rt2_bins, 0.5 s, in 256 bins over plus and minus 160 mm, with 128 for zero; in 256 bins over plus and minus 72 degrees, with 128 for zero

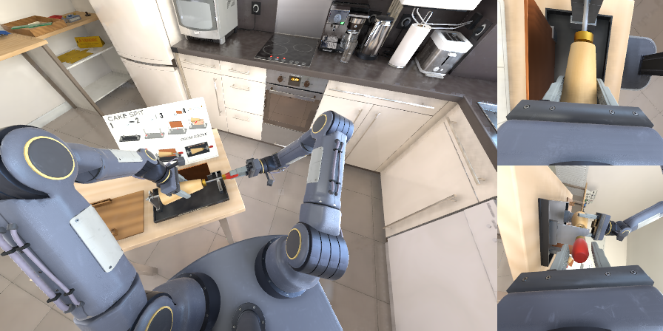R 450 -96 841, 0 100 0, -27 0 96, 43. L 450 106 839, -1 -34 -94, -100 0 1, 61. Base. Camera 42 -25 1474, 55 -20 -81, -34 -94 0

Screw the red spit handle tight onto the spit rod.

0 128 128 128 128 22 127 156 128 128 128 128 128 128 137 128 128 128
